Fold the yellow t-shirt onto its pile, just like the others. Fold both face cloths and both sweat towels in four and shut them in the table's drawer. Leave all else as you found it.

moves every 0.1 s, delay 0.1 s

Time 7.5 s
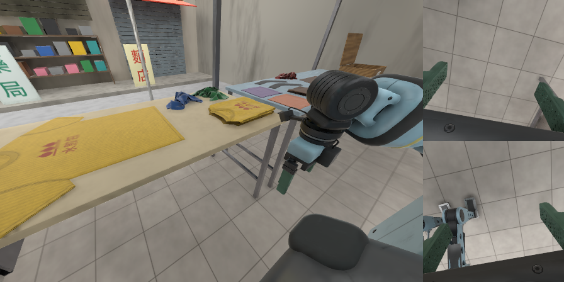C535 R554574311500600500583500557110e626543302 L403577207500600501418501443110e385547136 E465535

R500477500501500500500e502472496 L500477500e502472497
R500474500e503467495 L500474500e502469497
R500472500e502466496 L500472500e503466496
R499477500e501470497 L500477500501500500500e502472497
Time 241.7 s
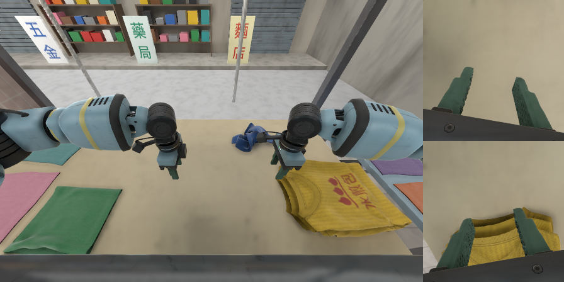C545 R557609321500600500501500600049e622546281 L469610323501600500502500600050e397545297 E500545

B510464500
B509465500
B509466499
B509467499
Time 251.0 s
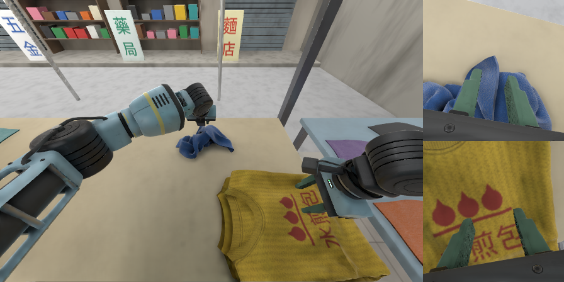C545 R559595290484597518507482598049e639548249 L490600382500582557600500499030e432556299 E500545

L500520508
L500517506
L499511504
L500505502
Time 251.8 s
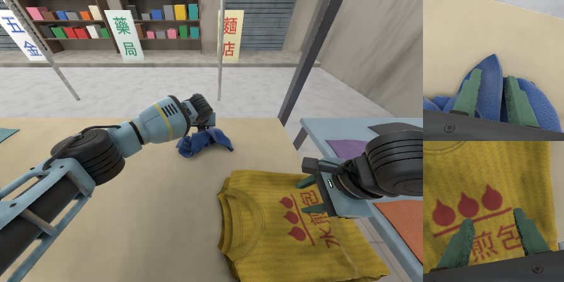C545 R559595290484597518507482598049e639548249 L490610386500582558600500499030e437560299 E500545

L500500500500500500490
L500500500500500500490
L500500500500500500490
L500500500500500500490
L500500500500500500490
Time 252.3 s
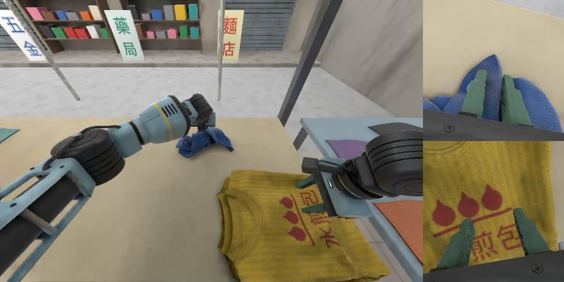C545 R559595290484597518507482598049e639548249 L490610386500582558600500499012e437560299 E500545

L500500500500500500495
hold
hold
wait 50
R500496505501500501510 L499492500500499499500
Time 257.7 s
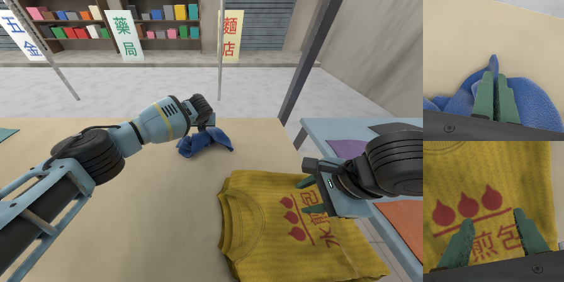C545 R559595290484597518507482598049e639548249 L490610386500582558600500499004e437560299 E500545

R500493511502499502500 L498482499501499498500
R500489517503499503500 L497470498502498498500e489484503
R500487520504499504500 L496464497502497498500
R500486520504500505500 L495461496501496497500
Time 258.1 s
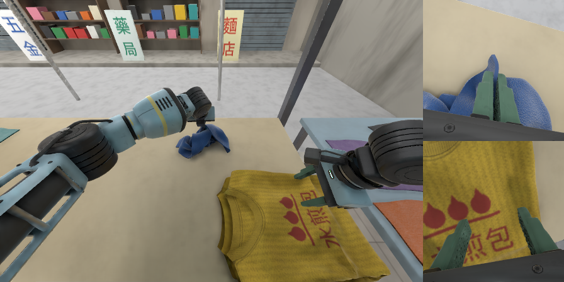C545 R559591297480595522507479597059e639547249 L489599385501580560600497502004e432555299 E500545

R499487519504500505500 L494463494501495497500
R498488517502499506500 L493463492501491498500
R496489515499499508500 L492464490500487498500
R495489513498499509500 L491464488499485498500
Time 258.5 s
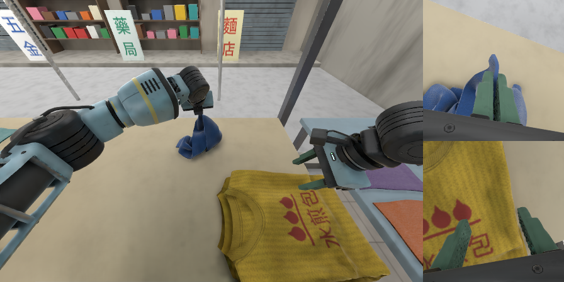C545 R558585304470592524508477597059e639547249 L486582381496580560599493515004e429548300 E500545

R494490512497499508500 L490466485499484498500
R492490512497499508500 L488467482499484498500
R490490511498498509500 L488467480500484497500
R490491510498498509500 L488467478500484497500e495480499
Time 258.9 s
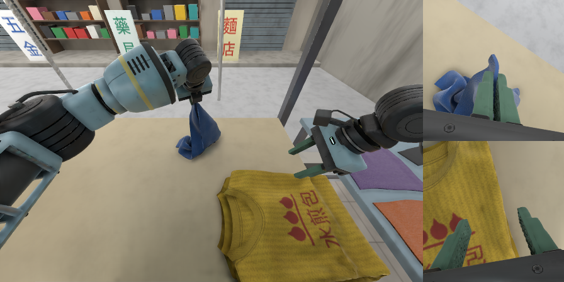C545 R555581309460589520509482598059e638547251 L482569375487580558593490536004e428542300 E500545

R491492510498499508500 L488468477499484498500
R490492509497499508500 L487467477499484498500
R490492509497499509500 L488469477499484498500e498478497
R491493508498499509500e499503502 L489470478500485496500e495471495
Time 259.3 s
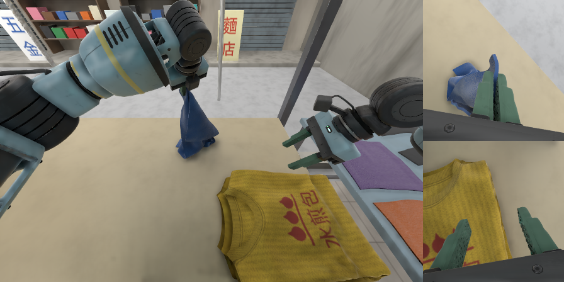C545 R551577313448584516509487599059e637548254 L477555365477581554581486557004e425534299 E500545

R491493507498498509500e498501504 L490469478501485495500e490468492
R491493507498498509500 L490469478502486493500e488468490
R491494507498498509500 L491471479502487491500e485471488
R491494506498498510500 L490471479503487490500e484469486
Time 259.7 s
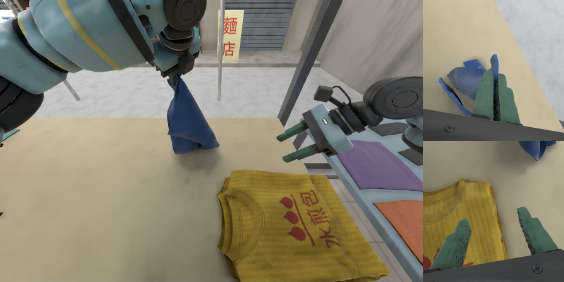C545 R547575316437577512508491599059e636549256 L472542355474582551566477572003e421522296 E500545

R491494506498498510500 L491472478503487490500e484470484
R491494506499498509500 L492471477503487489500e485469482
R490494505498498509500 L491472477503487489500e486474483
R490494505498498510500 L491473477503487490500
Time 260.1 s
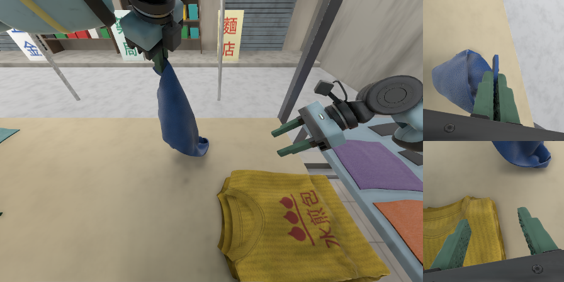C545 R543571319425566507505495600059e634552259 L468528344478584550543462582003e413506287 E500545

R491495505498497510500 L491474477503487490500
R491495504498497510500 L491473477503487490500
R491496503498498509500 L491474477503488490500
R492497502499499508500 L492480481503490492500
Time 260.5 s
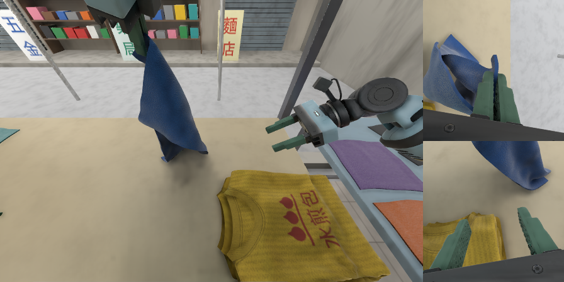C545 R539570321417556502502499600059e633554260 L464518335481584550523454586003e409502283 E500545

R494498501499499506500 L494486486502492495500
L497493493500496497500
hold
hold
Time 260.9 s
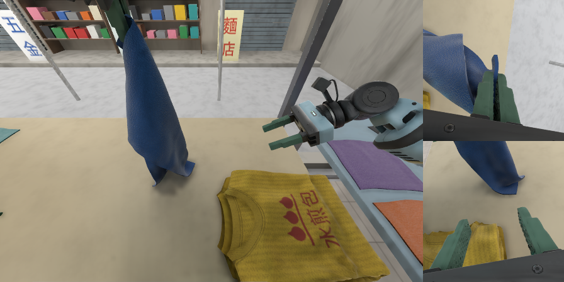C545 R537569321413550501501500600059e632557261 L462513330483585550511451586004e406500281 E500545

hold
hold
hold
hold
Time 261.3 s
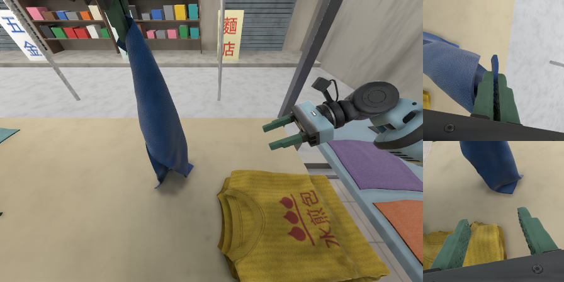C545 R537569321413550501501500600059e632557261 L462513330483585550511451586004e406500281 E500545

hold
hold
hold
hold
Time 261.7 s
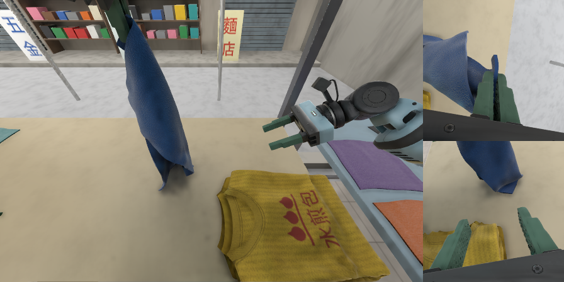C545 R537569321413550501501500600059e632557261 L462513331483585550512451586003e406500281 E500545

hold
hold
hold
hold
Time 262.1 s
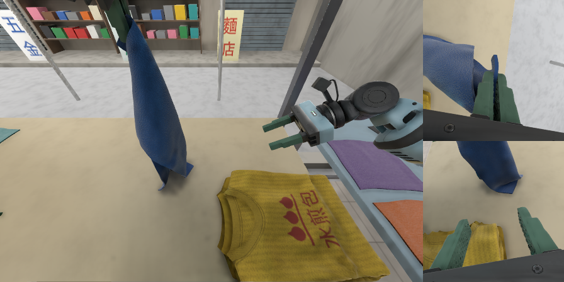C545 R537569321413550501501500600059e632557261 L462513331483585550512451586004e406500281 E500545

hold
hold
hold
hold
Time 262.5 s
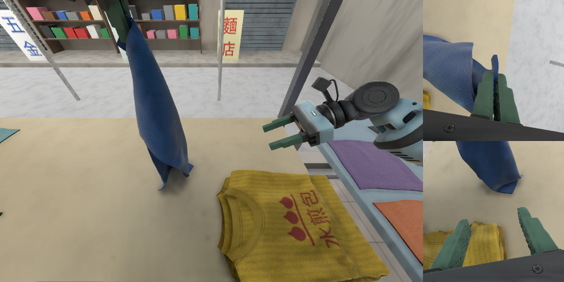C545 R537569321413550501501500600059e632557261 L462513331483585550512451586004e406500281 E500545

hold
hold
hold
hold
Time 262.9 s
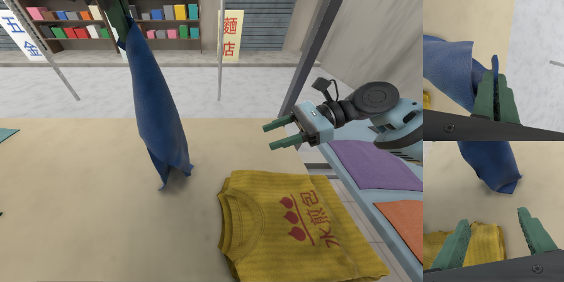C545 R537569321413550501501500600059e632557261 L462513331483585550512451586004e406500281 E500545

hold
hold
hold
hold
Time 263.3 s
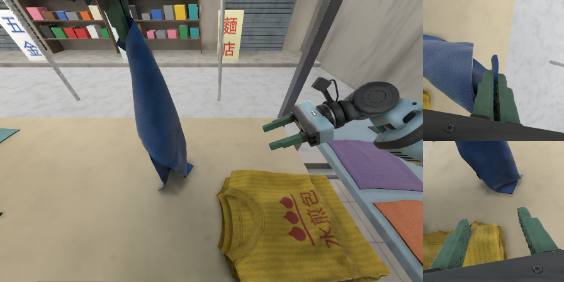C545 R537569321413550501501500600059e632557261 L462513331483585550512451586004e406500281 E500545

hold
hold
hold
hold
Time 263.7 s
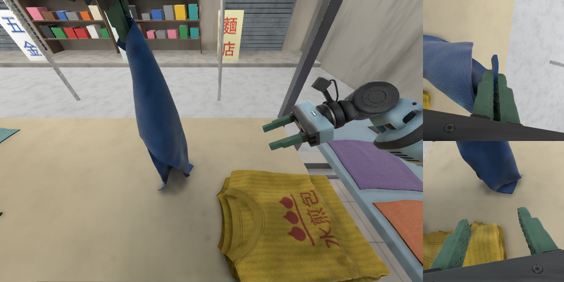C545 R537569321413550501501500600059e632557261 L462513331483585550512451586004e406500281 E500545

hold
hold
hold
hold
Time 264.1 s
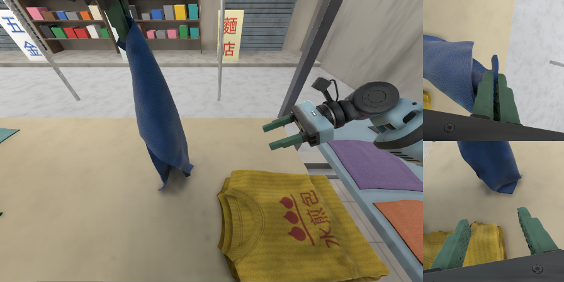C545 R537569321413550501501500600059e632557261 L462513331483585550512451586004e406500281 E500545

hold
hold
hold
hold
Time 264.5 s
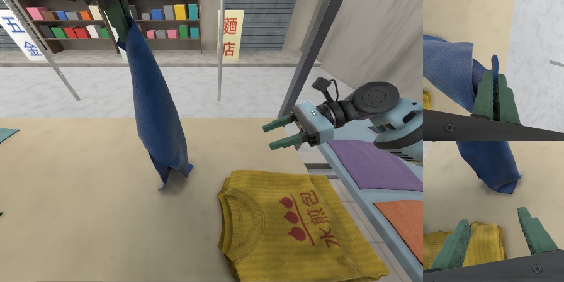C545 R537569321413550501501500600059e632557261 L462513331483585550512451586004e406500281 E500545

hold
hold
E512490
E537469
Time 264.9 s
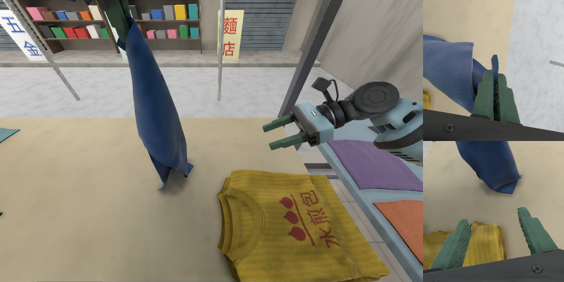C545 R537569321413550501501500600059e632557261 L462513331483585550512451586004e406500281 E500545

E563446
E576436
E564445
hold
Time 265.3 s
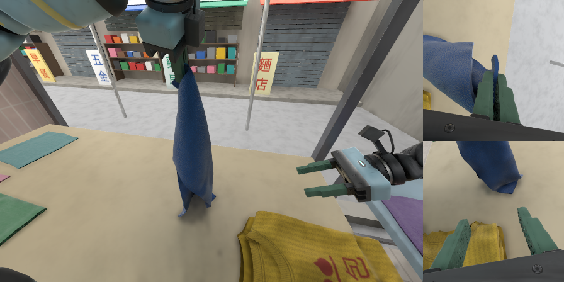C533 R559573307416550522526500597059e635561225 L489518335496585553533451581004e422504301 E515533

hold
hold
hold
hold
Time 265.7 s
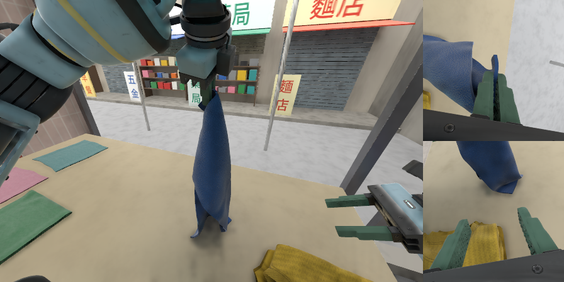C528 R566575300419550530535500594059e634563212 L499519335501585553540451577004e429506307 E520528

hold
hold
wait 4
L501499500501502501500
L502498501502505502500
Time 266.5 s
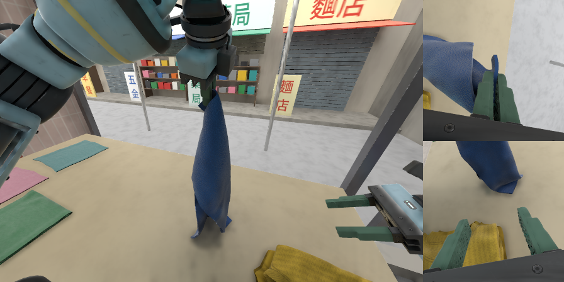C528 R566575300419550530535500594059e634563212 L499519335501584554541451577004e429506307 E520528

L503497502504508503500
L504497503505510504500
L504497503505511505500
L504497503505512505500e497498498
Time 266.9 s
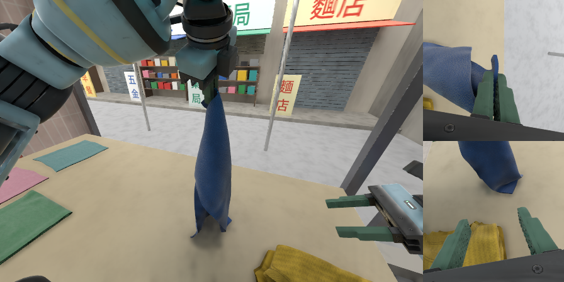C528 R566575300419550530535500594059e634563212 L500518336503581558553449568004e429506307 E520528

L504498503505512505500e496498498
L504498502505512505500
L504498502505512505500
R500500501 L504499503505512505500
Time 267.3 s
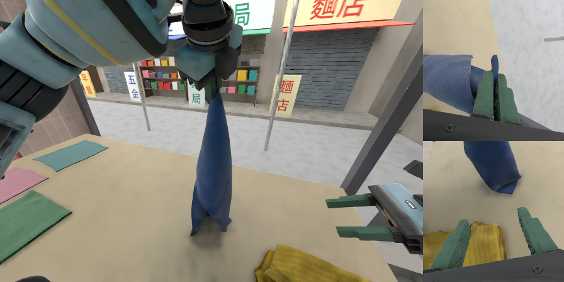C528 R566575300419550530535500594059e634563212 L502517337508577563568449553004e427506307 E520528

L504499503504511505500
L504499502504511505500
L505499502505512505500
L505499502505512505500
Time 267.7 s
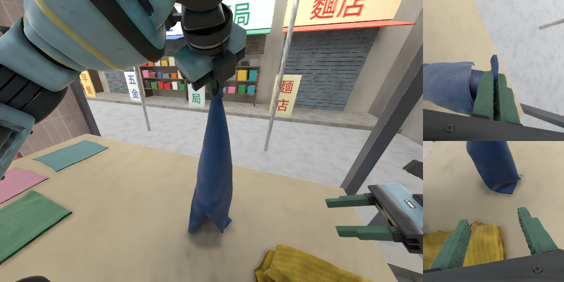C528 R566575301419550530535500594059e634563212 L504517338514573567581453535004e426507307 E520528

L504499502505511505500
L504499502506510505500
L504499503509508504500
L504499503511505504500
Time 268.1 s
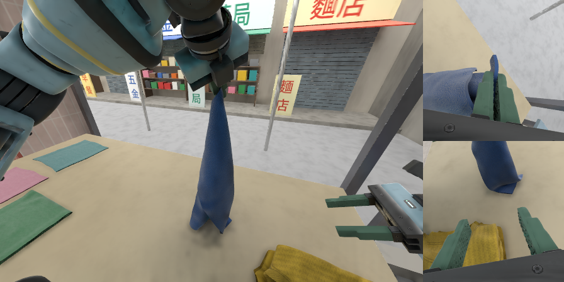C528 R566575301419550530535500594059e634563212 L506516339519569570588456520003e425507307 E520528

L503499503512504504500
L503498503512504504500e497496497
L503499503513504504500
L503499503513504504500
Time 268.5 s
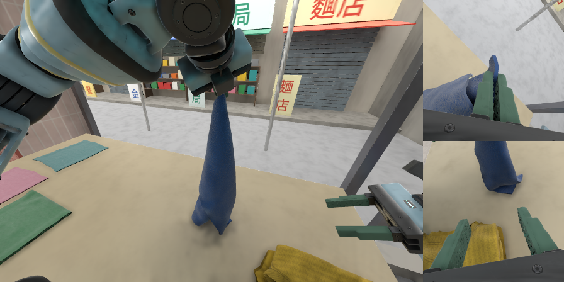C528 R566575301419550530535500594059e634563212 L507516340519556580591460506003e423507307 E520528

L504500503512504505500
L504500503512503505500
L504501502512504504500
L504500502512504504500
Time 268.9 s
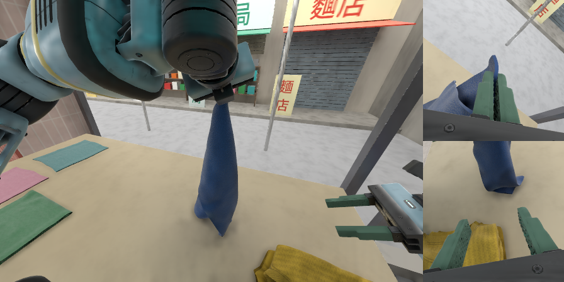C528 R566575301419550530535500594059e634563212 L509516342521540589594467492003e423507307 E520528

L503501503512504504500
L503501502512504504500
L503502502512504504500
L504501502513504504500
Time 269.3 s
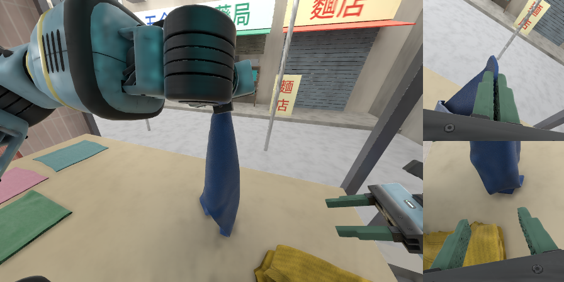C528 R566575301419550530535500594059e634563212 L511516343525524594595476481003e422508308 E520528

L504502502513504504500
L504502501512503505500
L504502501512503505500
L504502501512504504500
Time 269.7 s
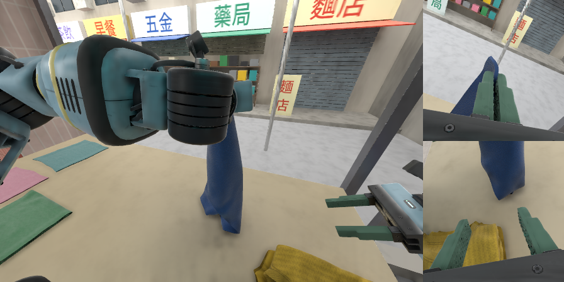C528 R566575301419550530535500594059e634563212 L512517343528510595595485474003e422509308 E520528

L503504501512504504500
L503504501512504504500
L503503501510503503500
L502501500507502502500e499500500
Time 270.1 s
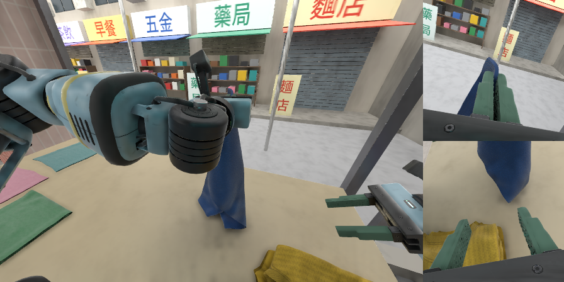C528 R566575301419550530535500594059e634563212 L514519343533495594594496466003e421511309 E520528

L502501500504502502500
L501500500
L500500500500500500500
hold
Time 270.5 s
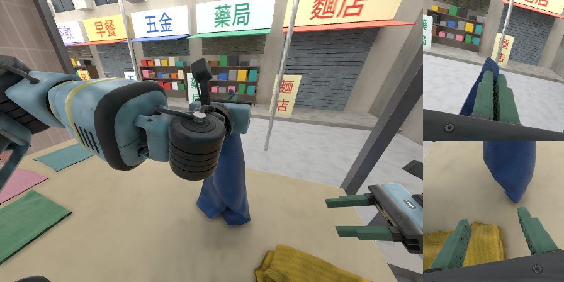C528 R566575301419550530535500594059e634563212 L514519344535491593594500465003e421512309 E520528

hold
R500499499 L500499500
R499494499e497505501 L499494500e499505504
R499485500501500500500e493509504 L499485499501500500500e499508507
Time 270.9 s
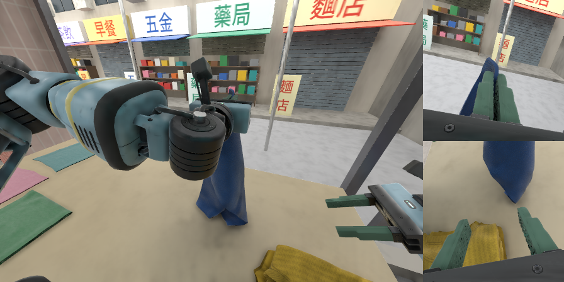C528 R566575300419550530535500594059e634563212 L514519344535491593594500465003e421512309 E520528

R500478500e491506505 L499477499e499504507
R500474500e490501506 L499472499e500500505
R500472499e489496507 L499470498501500499500e500496502
R500476499500500499500e490493505 L499475499e500493501
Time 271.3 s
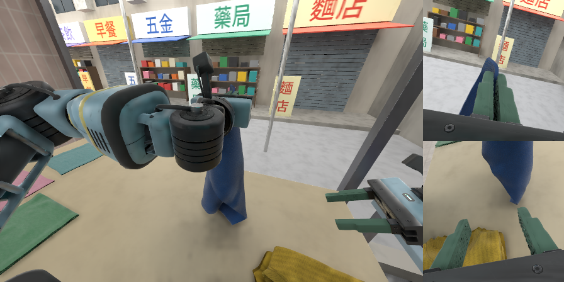C528 R567573304419550531535499594059e631575218 L515516346535490593594500465003e422523316 E520528

R500480500e490491503 L500480500e500492499
R499481501e489490502 L500481500e500492498
R500481500e487490502 L500481500e501494497
R500486500e486492501 L501487502e501497497
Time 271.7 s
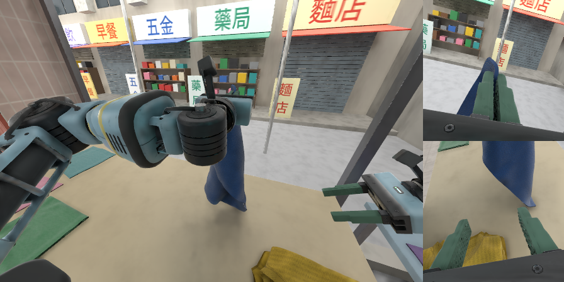C528 R569575310419550531535498594059e629582225 L517518352535489593594499465003e424531320 E520528

R500496501499499501500e486498500 L501497504499500501500e501504498
R500504501e489505502 L501504504498500501500e502511500
R500504500499500500500e495506501 L501504502
R500501500 L500501500
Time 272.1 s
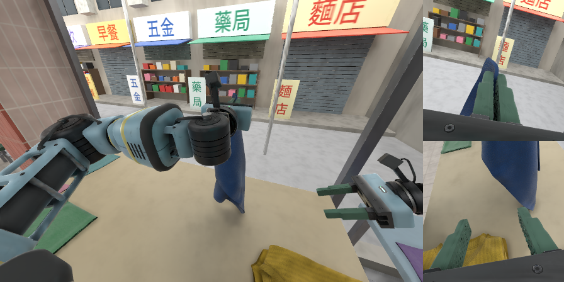C528 R571581314419550530535500594059e625588229 L519525357535492593594500465003e426539324 E520528

hold
hold
hold
hold
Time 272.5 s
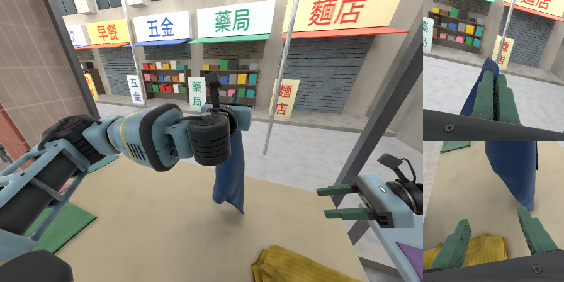C528 R571580314419550530535500594059e625588229 L519524357535491593594500465003e425539324 E520528

hold
hold
hold
R500499500
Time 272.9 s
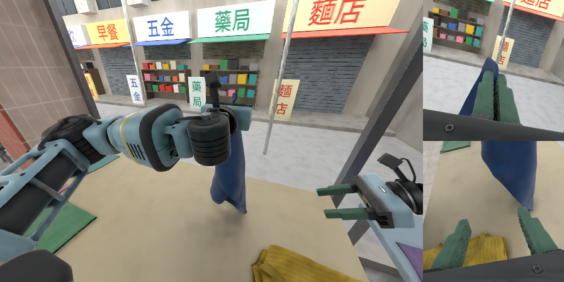C528 R571580314419550530535500594059e625588229 L519524357535491593594500465003e425539324 E520528

hold
hold
hold
hold
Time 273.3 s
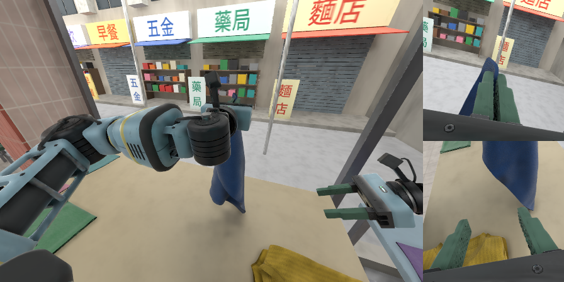C528 R571580314419550530535500594059e625588229 L519524357535491593594500465003e425539324 E520528

hold
hold
hold
hold
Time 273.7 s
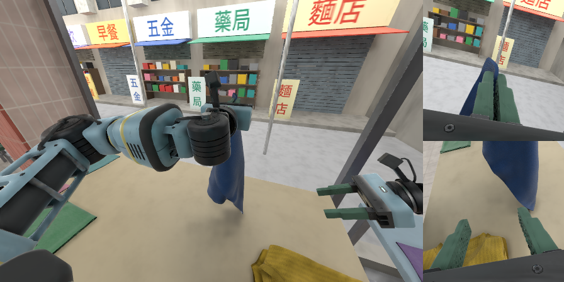C528 R571580314419550530535500594059e625588229 L519524357535491593594500465003e425539324 E520528

hold
hold
hold
hold
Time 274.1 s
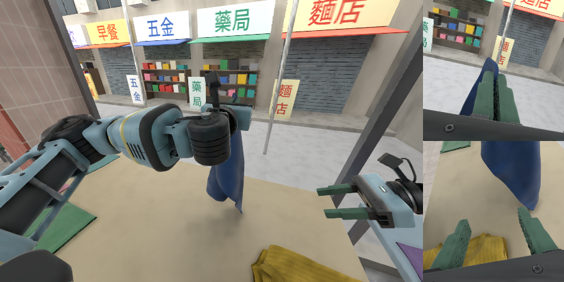C528 R571580314419550530535500594059e625588229 L519524357535491593594500465003e425539324 E520528

hold
hold
hold
hold
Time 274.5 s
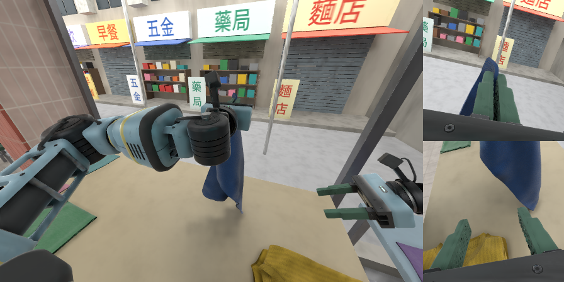C528 R571580314419550530535500594059e625588229 L519524357535491593594500465003e425539324 E520528

hold
hold
hold
hold
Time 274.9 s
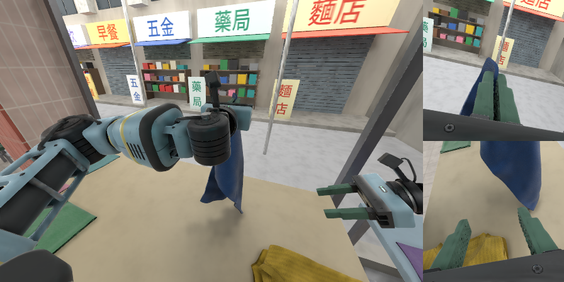C528 R571580314419550530535500594059e625588229 L519524357535491593594500465003e425539324 E520528

hold
hold
hold
hold
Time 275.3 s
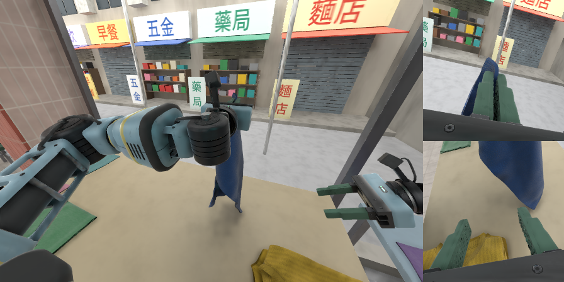C528 R571580314419550530535500594059e625588229 L519524357535491593594500465003e425539324 E520528

hold
hold
hold
hold
